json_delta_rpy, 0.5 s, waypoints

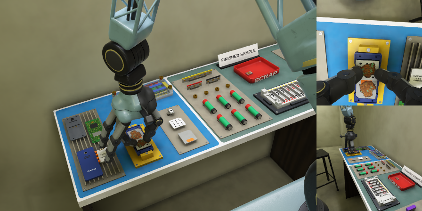R 595 121 53, 1 -1 -100, -1 100 -1, 18, tips 0 -23 176, 30 103 173, 0 19 178, -30 102 173. Base. Camera -24 287 670, 73 -28 -62, -40 -91 -7

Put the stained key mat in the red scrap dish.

{"arm": {"position": {"x": 0.9, "y": -4.1, "z": 20.0}, "grip": 0.02, "thumb": {"thumb_x": 0.0, "thumb_y": 3.9, "thumb_z": -1.6}, "index": {"index_x": 0.0, "index_y": -2.5, "index_z": 0.5}, "middle": {"middle_x": 0.0, "middle_y": -7.2, "middle_z": -2.7}, "ring": {"ring_x": 0.0, "ring_y": -0.6, "ring_z": 0.3}}, "base": {"forward": 0.1, "left": 0.0, "turn_left": 0.0}}
